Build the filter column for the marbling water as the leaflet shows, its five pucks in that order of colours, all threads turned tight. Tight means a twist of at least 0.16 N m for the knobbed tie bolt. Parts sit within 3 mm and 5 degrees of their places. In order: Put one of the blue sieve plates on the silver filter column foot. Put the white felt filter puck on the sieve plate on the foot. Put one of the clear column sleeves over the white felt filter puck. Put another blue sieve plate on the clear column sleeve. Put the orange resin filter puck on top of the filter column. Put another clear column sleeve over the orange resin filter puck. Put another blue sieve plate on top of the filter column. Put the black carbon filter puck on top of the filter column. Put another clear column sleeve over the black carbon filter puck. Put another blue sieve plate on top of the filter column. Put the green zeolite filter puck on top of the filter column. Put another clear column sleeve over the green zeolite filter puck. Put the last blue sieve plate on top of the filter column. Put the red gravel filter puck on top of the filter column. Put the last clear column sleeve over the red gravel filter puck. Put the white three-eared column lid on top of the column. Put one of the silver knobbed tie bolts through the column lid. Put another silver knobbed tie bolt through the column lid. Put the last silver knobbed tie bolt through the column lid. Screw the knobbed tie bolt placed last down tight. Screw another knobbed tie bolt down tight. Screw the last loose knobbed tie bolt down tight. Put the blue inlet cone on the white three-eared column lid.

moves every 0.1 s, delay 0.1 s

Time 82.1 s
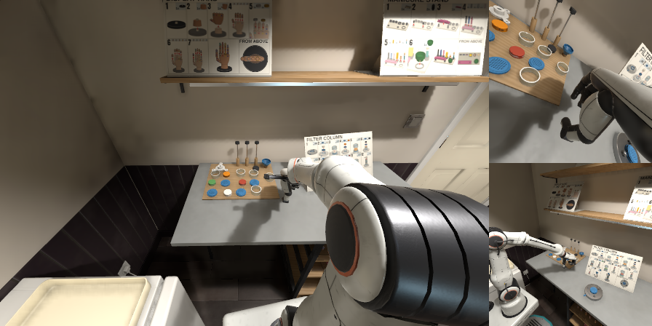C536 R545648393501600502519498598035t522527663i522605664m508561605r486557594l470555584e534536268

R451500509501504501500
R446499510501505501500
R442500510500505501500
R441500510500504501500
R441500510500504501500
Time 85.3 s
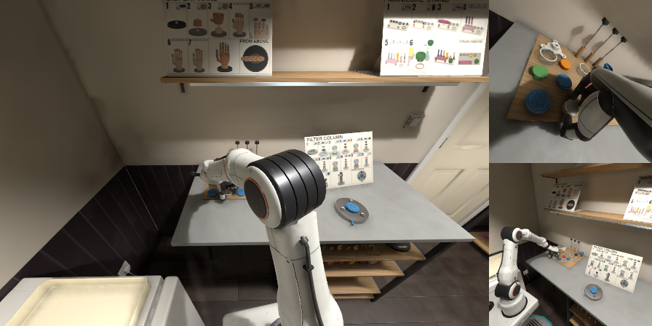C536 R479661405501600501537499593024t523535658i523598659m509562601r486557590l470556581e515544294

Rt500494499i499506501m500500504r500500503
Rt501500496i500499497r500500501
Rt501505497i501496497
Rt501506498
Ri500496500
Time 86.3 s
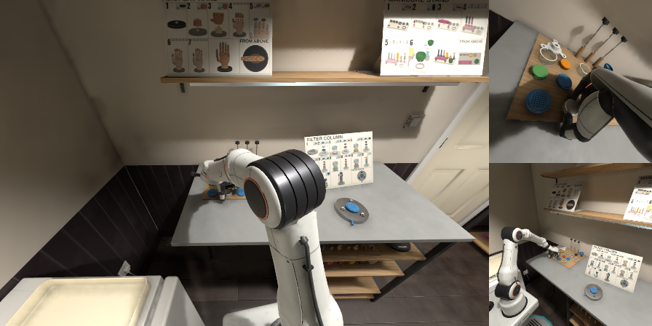C536 R479661405501600501537498593021t524536654i524597656m509562604r486557593l470556584e515544294

Ri501494498r500500496
Ri501494498m500500495r500500496l501501496
R501496499m500500495r500500496l501501497
R501492499t500506499m500500496r500501496l501501497
R501486499m500500496r500501496l500501497
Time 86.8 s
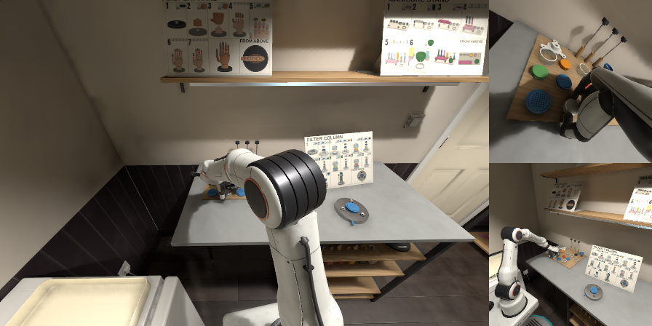C536 R479659405501600501537498593020t524537654i524596656m509561596r486558586l470558577e515544294

R503482499m500500496r500501496l500501497
R513481497m500500496r499501496l500501497
R527485495t501506498m500501497r499501497l500501497
R541491492500499501500
R551495490m500502498r500502498
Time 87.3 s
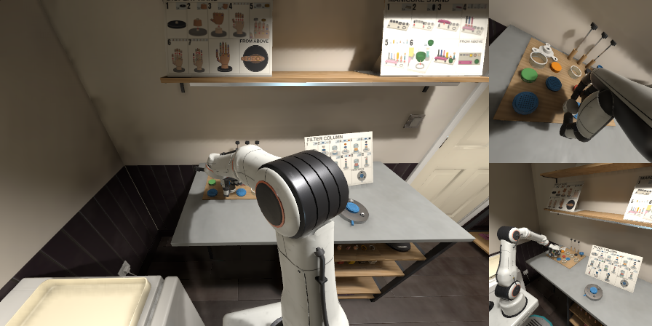C536 R489652403501600501536498593020t524537654i524596656m509562591r486559581l469559573e522540287

R555497489500499500500
R555497489
R554498490500499499500
R554498490500499499500
R554498489500499500500
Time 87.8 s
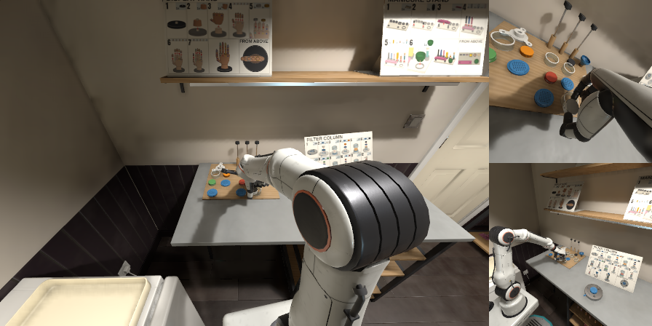C536 R518651398500600502534498594021t524537654i524596656m509563589r486560580l469559573e531537276

R555497489500499500500
R555498490500499499500
R554498490
R554498490500500499500
R555498489500499499500
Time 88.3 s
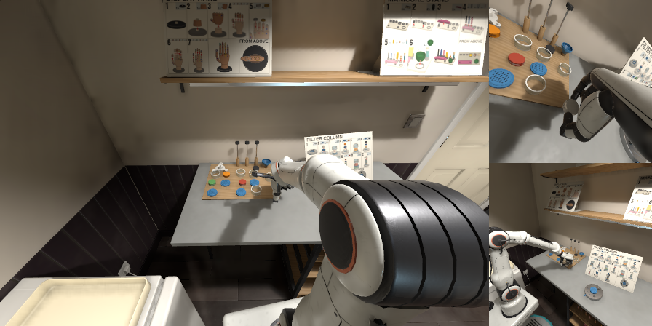C536 R547651392499600502532499595021t524537654i524596656m509563589r486560580l469559573e534536269

R555498489
R554497490
R555497490499499499500
R554498489
R554498489500499499500
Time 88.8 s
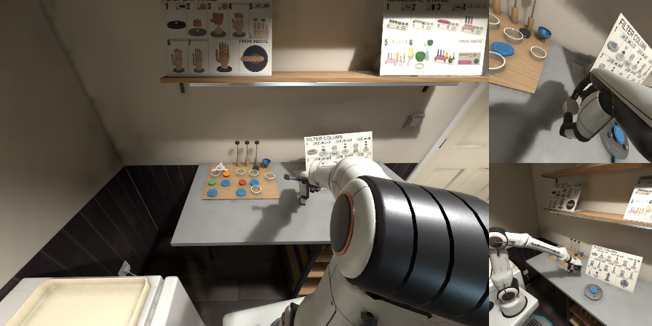C536 R576650387499600501530499595021t524537654i524596656m509563589r486560580l469559573e537536269

R555498489500499498500
R554498490500499498500
R554499490500499499500
R554499490500499499500
R553499489499499499500
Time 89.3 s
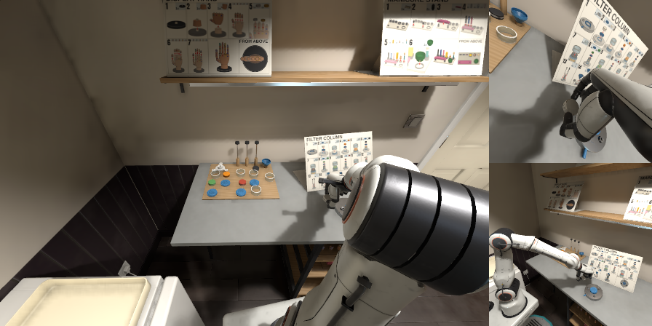C536 R606649382499600502528498596021t524537654i524596656m509563589r486560580l469559573e545538275

R553500489499499499500
R549502491500499499500
R538505493
R524507495
R511505497500500499500
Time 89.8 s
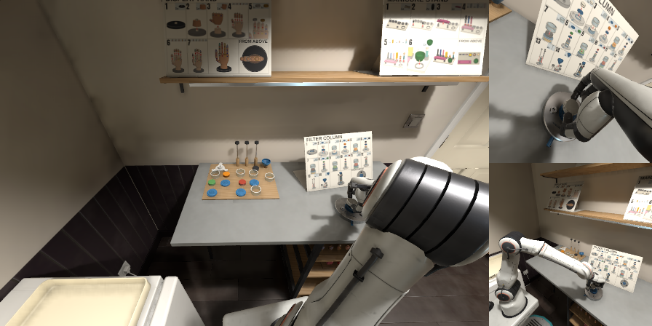C536 R629651377499600501526499597021t524537654i524596656m509563589r486560580l469559573e556541282

R503502499
R500499500
hold
R499499499500500499500
hold
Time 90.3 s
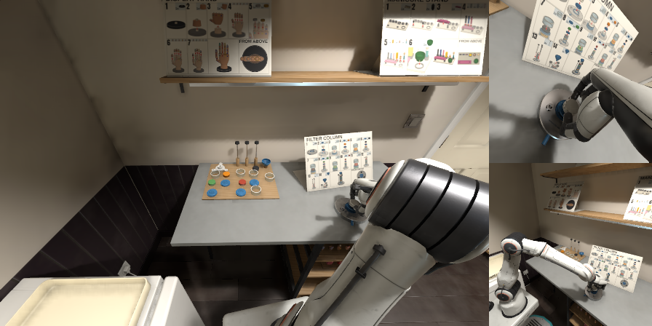C536 R630652377500600501526499597021t524537654i524596656m509563589r486560580l469559573e557542282

R499500499
R498504500
R498507500
R498506499
R498503499
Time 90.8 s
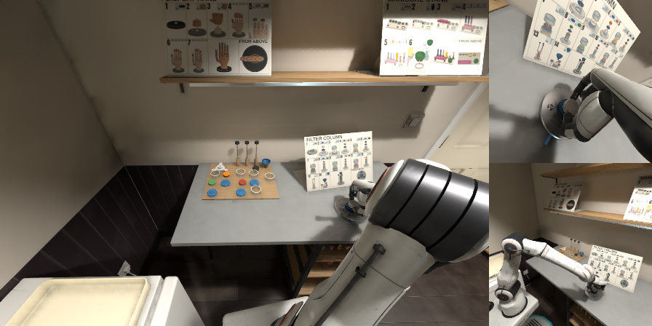C536 R629654377500600501526499597021t524537654i524596656m509563589r486560580l469559573e557542282

hold
hold
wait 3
R498499500
hold
hold
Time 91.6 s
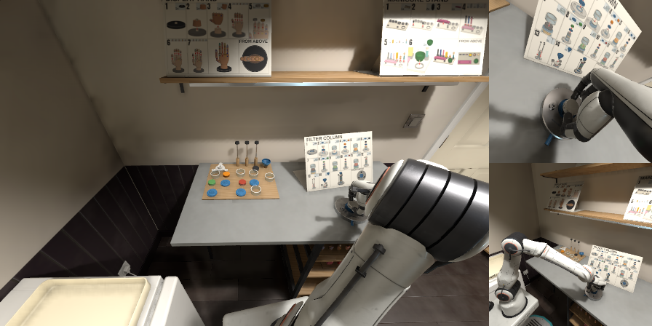C536 R629654377500600501526499597021t524537654i524596656m509563589r486560580l469559573e557542282

hold
Rt500503499i500497500
R499498499t500500499i500499500
Rt500499500i500501500
R499497500t500498500i500502499
R499494500t500498500i500502499
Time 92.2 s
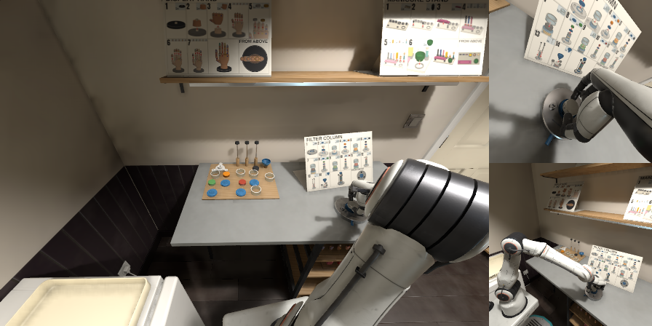C536 R629654377500600501526499597023t524536654i524597656m509563589r486560580l469559573e557542282

R499489500t500497500i500503500
R499485499t497493509i498508510m500499506r500500504l501498503
R497482500t496492513i498505512m500498510r500498505l501496505
R488484503500499500500t497495510i499503508m500498510r500496506l501498507
R475488507500498500500t498497505i499503504m500500508r500498507l500499504
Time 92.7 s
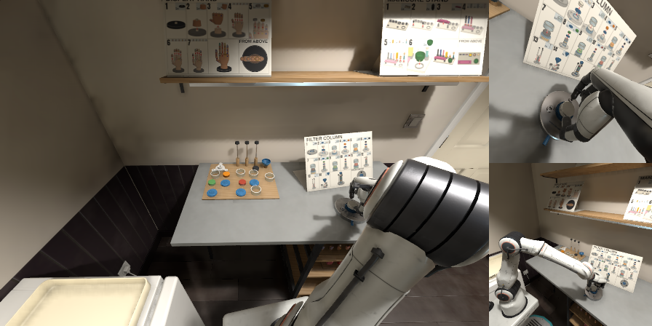C536 R628647378501600501526498597035t521527665i522605666m509561597r486559584l470556577e554540280

R460494512500498500500t500499502m500501506r500499506l500500503
R450497516500498500500r500501505l500500502
R445498519500497500500t501499500m500500502r500500503l501500502
R444498521500497501500t501499500r500500503l501500502
R447499522500497501500l500500503
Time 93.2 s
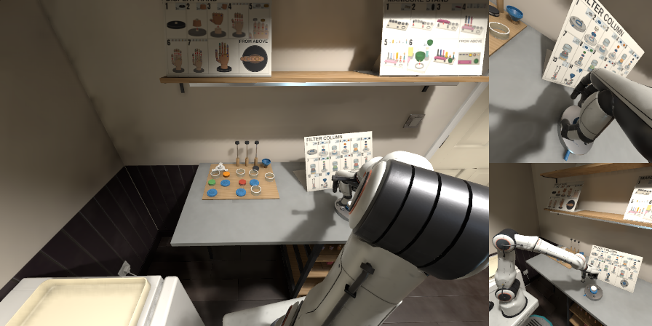C536 R604645386501600501522499598039t521525668i521608669m509562605r486557592l470556582e544538276

R447499525500497501500
R448499528501497500500
R449500530501497501500l501500501
R452500532
R453500535501498501500
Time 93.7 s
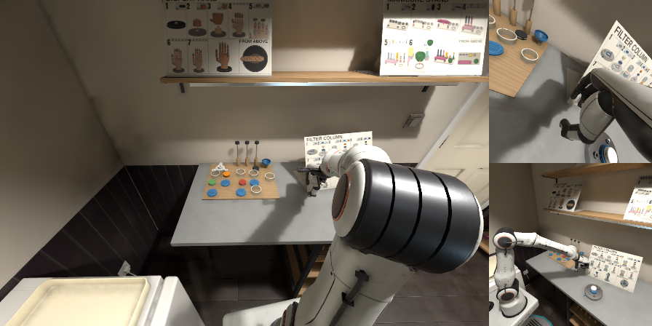C536 R576645401500600501517499599039t521525668i521608669m509562605r486557594l470556585e541538280

R455500536501497500500
R457500538
R458501540501498501500
R459502541501498501500
R462504539501497501500
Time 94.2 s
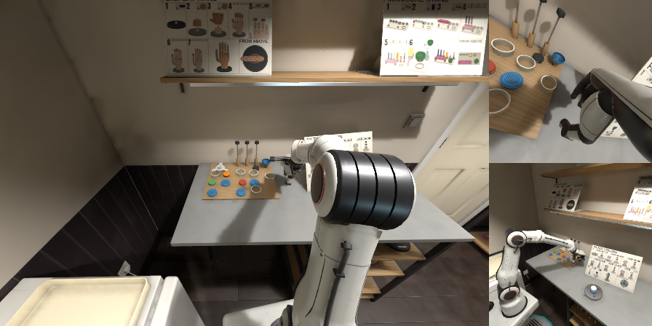C536 R553646422501600500513500599039t521525668i521608669m509562605r486557594l470556585e538543295

R466506535
R476509525
R486510514502499500500
R495507506
R499502502
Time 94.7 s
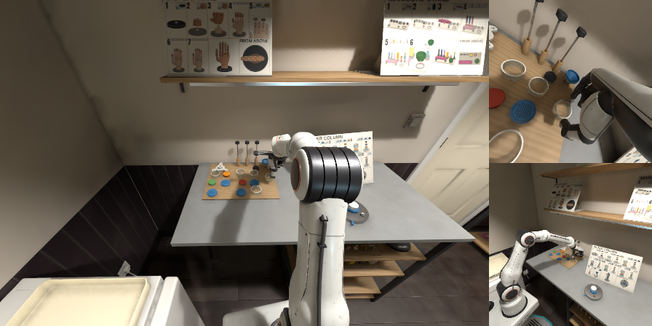C536 R539650436501600500510500599039t521525668i521608669m509562605r486557594l470556585e536548306

R501500500501500501500
hold
hold
hold
hold
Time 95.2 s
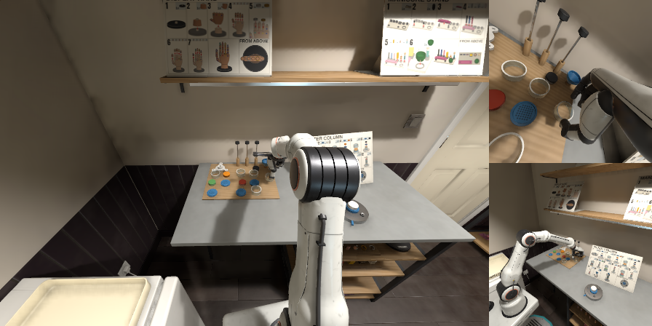C536 R539651436500600501510499599039t521525668i521608669m509562605r486557594l470556585e536548306

hold
hold
R501499498
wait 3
R499507499
R498515499
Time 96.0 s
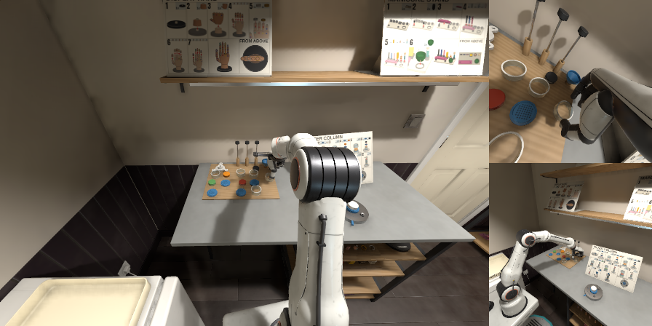C536 R539652436500600501510499599039t521525668i521608669m509562605r486557594l470556585e536548306

R498518499
R499513499
R500507499
R501503499
hold
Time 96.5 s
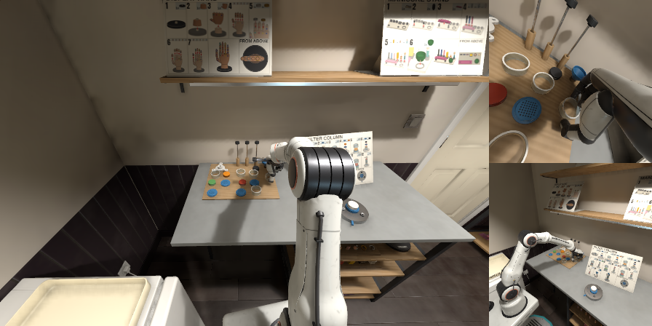C536 R539658436500600501510499599039t522525668i521608669m509562605r486557594l470556585e536549308

hold
Rt500502496i501497495
Rt501505491i502495491
Rt501505491i501495491
Rt501504491i501496493
Rt500501501i500499501
Rt499502503i500497502m500500498r500500498l500500498
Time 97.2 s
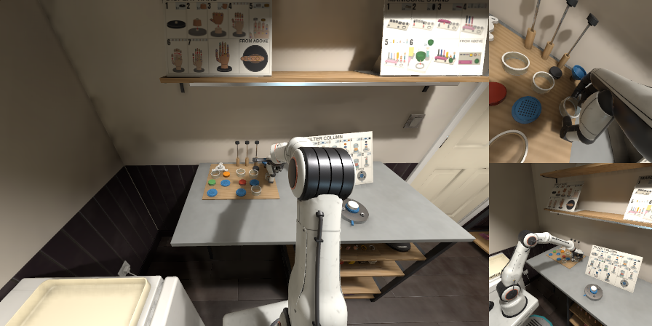C536 R539658436500600501510499599032t523530657i523603659m509562605r486557594l470556585e536549308

Rt500505503i501494501m500499495r500500496l500500496
Rt500507500i501493498r500500496l501500496
R500498499t501508497i501493496m500500495r500500496l501501496
R500496499i501493497m500500495r500500496l501501496
R500492499m500500496r500500496
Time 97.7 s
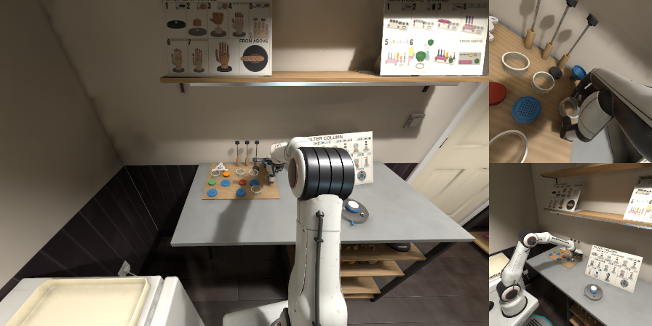C536 R539658436500600501510499599030t522530660i523602660m509561599r486557589l470557580e536549308

R500486500i501494498m500500496r499501496l500501497
R501481498m500500496r499501496l500501497
R508480491m500500496r500501496l500501497
R517483483m500501497r500501497l500501497
R527488474500499500500
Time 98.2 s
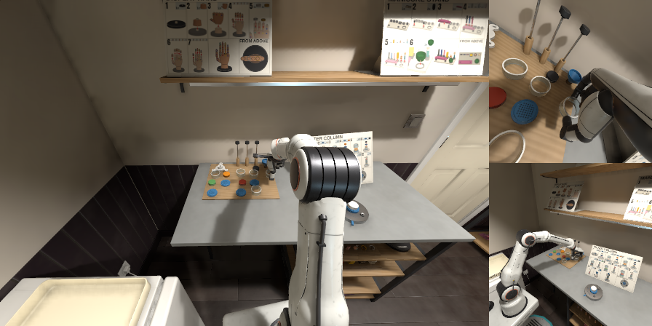C536 R542650432500600502510498599030t522530659i523602659m509562591r486558582l470558574e537546302

R533491466m500502498r499502498l500501498
R536493463499499500500
R537494464
R539495465i501494499m500501499r500502499
R540495465499499500500
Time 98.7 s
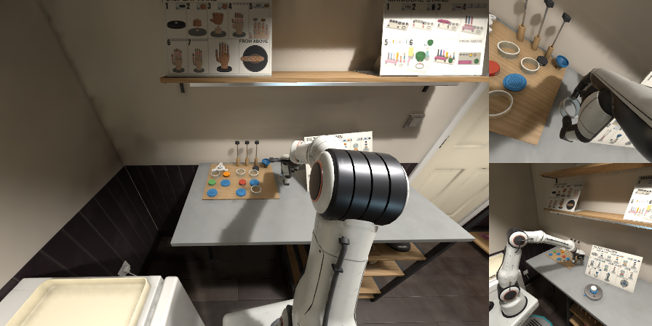C536 R561646414500600502509498600031t522530659i523602659m509564589r486560580l469559572e540540288

R541495466
R541496468
R543496470
R544497471
R545496473
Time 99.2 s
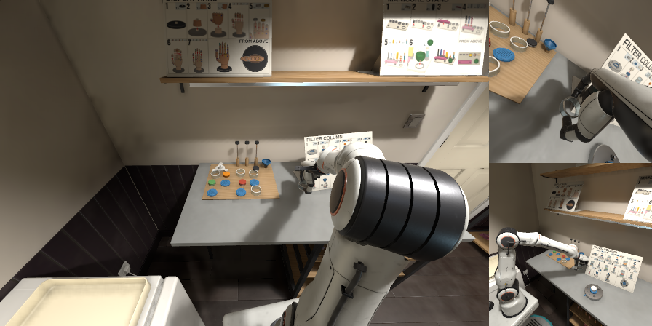C536 R581644399500600502508498600031t522531659i523602660m509564589r486561579l469559572e543538279

R545497475
R546497476498501500500
R547498477
R548498479499501500500
R547499481
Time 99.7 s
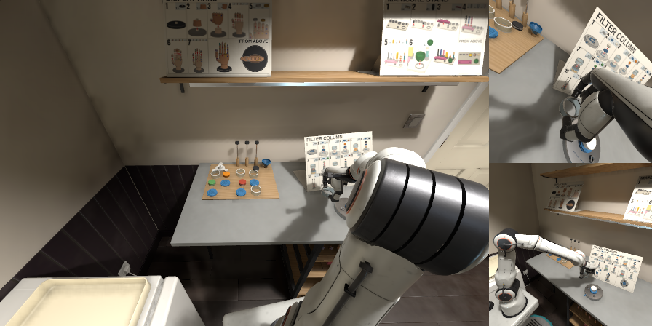C536 R606643386500600502508498600031t522531659i523602660m509564589r486561579l469559572e549539279

R546501482
R543502484499501499500
R531505488
R519508492
R509507496
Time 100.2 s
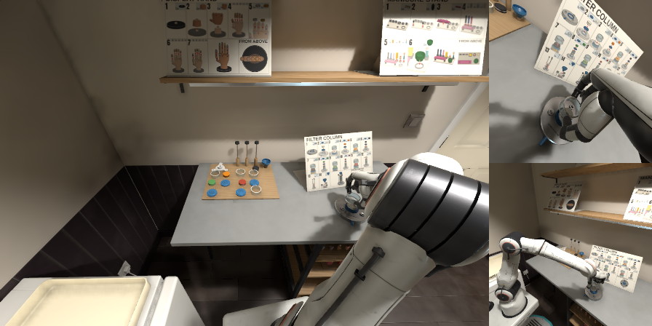C536 R628645378499600501509499600031t522531659i523602660m509564589r486561579l469559572e558542282

R503502498
R500500499
hold
hold
hold
hold
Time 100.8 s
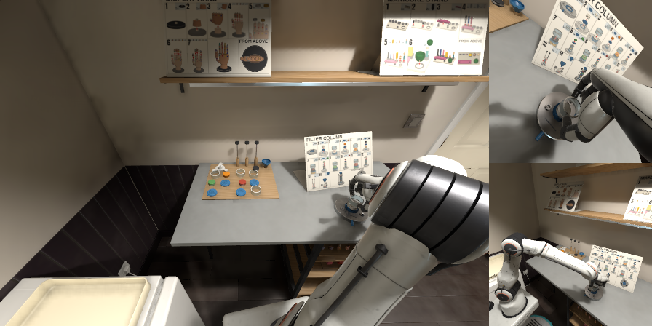C536 R630646377500600501509499600031t522531659i523602660m509564589r486561579l469559572e558542282

hold
R498499500
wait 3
R498502499
R497506499
R498508500
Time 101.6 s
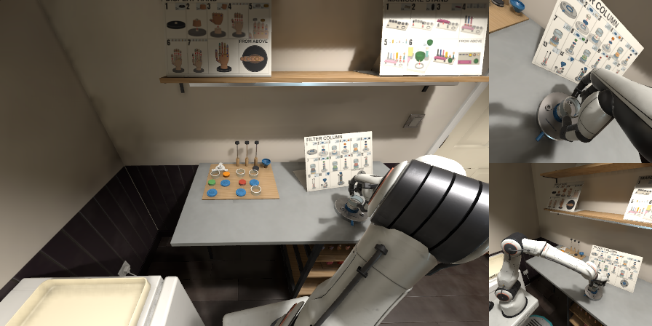C536 R629647377500600501509499600031t522531659i523602660m509564589r486561579l469559572e558542282

R499508500
R499508499
R499508499
R501505499
R504502499
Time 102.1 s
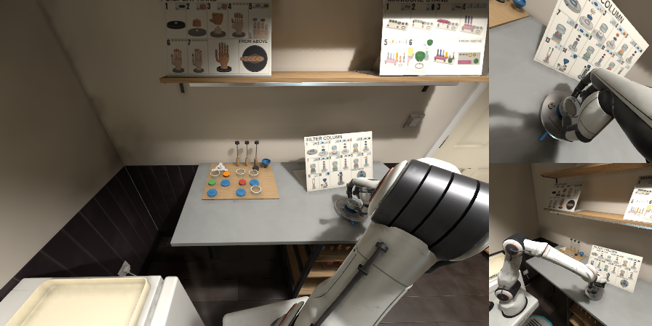C536 R629651377500600501509499600031t522531659i523602660m509564589r486561579l469559572e560543283

R504499499
R502499499
hold
hold
hold
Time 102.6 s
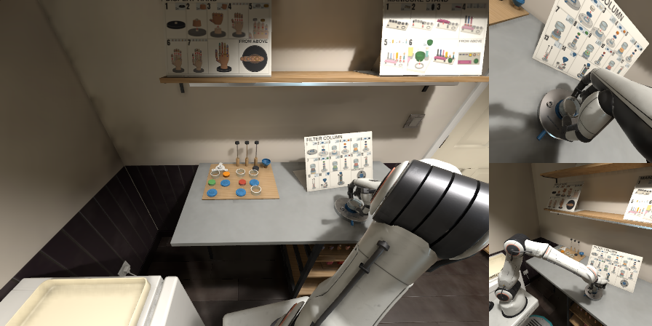C536 R630652377500600501509499600031t522531659i523602660m509564589r486561579l469559572e560543284

R498500500
R496501500
R496502500
R498503499t502507499
hold
hold
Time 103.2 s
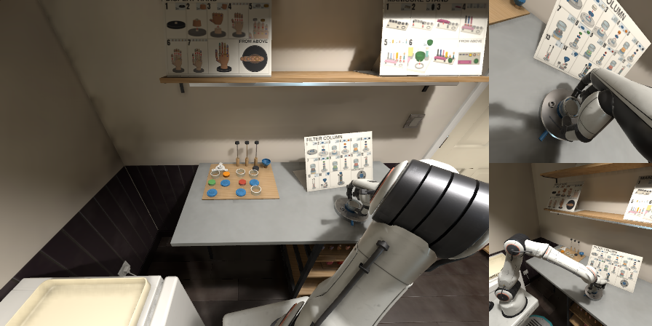C536 R629653377500600501509499600031t523531660i523602660m509564589r486561579l469559572e560543284

hold
Rt500503499i500497499
R499498500t499500500i500499500
Rt499499502i500501502
R499497500t499499503i499502504
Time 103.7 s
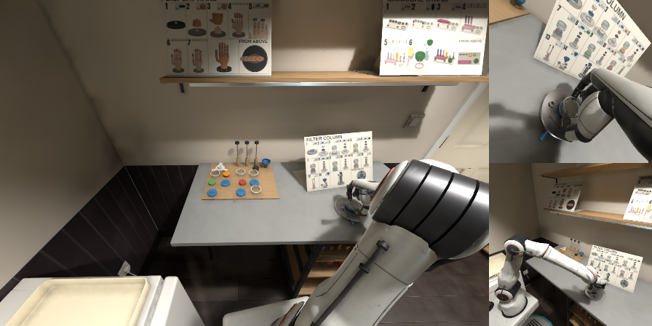C536 R629653377500600501509499600033t522529660i523603660m509564589r486561579l469559572e560543284

R499494499t500498505i499502505
R499489499t501498505i500502505
R500485499t499498504i500501504m500499503r500499502l500499502
R498482500i500501502m500498509r500498506l500498505
R487484502500499500500t499499500m500497511r500498505l501496506
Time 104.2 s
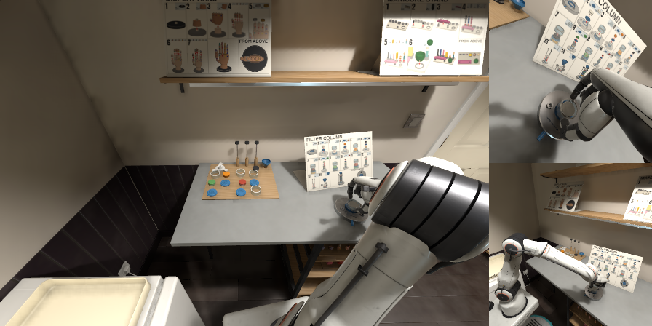C536 R629647377500600501510499600037t522526667i522606668m509563593r486559582l469558574e558542282

R473489505500497500500m500499510r500498509l501498507
R458494508500495500500m500500507
R448497510500493500500r500499507l500501504
R443499511500493500500m500500502r500500503l501500502
R442499512501493501500m500500501r500500502l501500502
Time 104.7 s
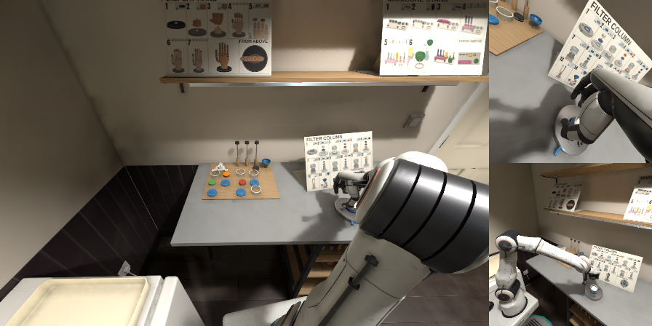C536 R607644382501600501500499600037t522526667i522607668m509562604r486557593l469556582e548539278

R441499512501493501500m500500501
R443499511500493501500l500499502
R443500511500493501500
R442500512500493501500
R442499512501493501500
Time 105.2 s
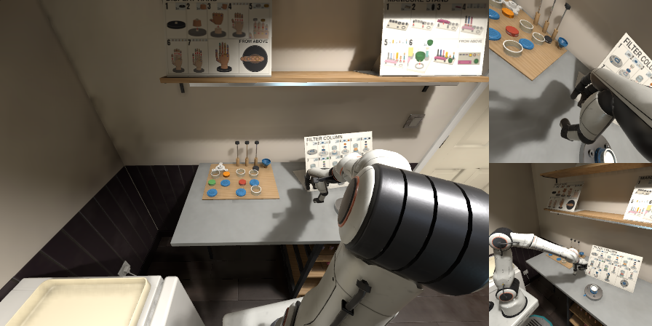C536 R572644390501600501486499599037t522526667i522607668m509562605r486557594l469555585e540537273

R441499512501493501500
R442499512501493501500
R443499511501494502500
R443499511501494502500
R442499512501493501500
